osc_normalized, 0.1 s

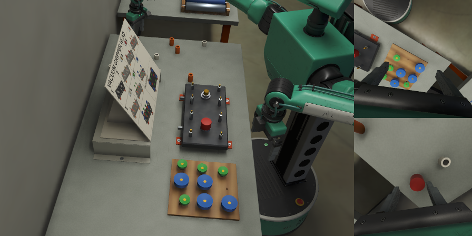R 621 -621 60, 0 0 -100, 79 61 0, 62. L 424 380 264, 0 0 -100, 0 100 0, 110. Base. Camera 945 1016 1151, -23 -65 -72, -96 28 5

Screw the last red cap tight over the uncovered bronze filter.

[0.009, -0.002, -0.009, 0.000, 0.000, 0.000, -0.13, 0.000, 0.000, 0.000, 0.000, 0.000, 0.000, -1.00, 0.000, 0.000, 0.000]
